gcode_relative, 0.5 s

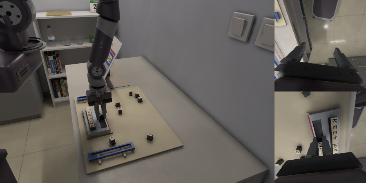R 104 -403 870, 0 0 -100, -28 96 0, 17. L 350 -16 1031, 0 0 -100, 0 100 0, 94. Base. Camera -559 -495 1381, 86 -8 -51, -9 -100 2

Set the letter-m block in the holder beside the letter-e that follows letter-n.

T1 G91 G1 X4.1 Y1.4 Z0.0 A0.0 B0.0 C0.0 S12.1
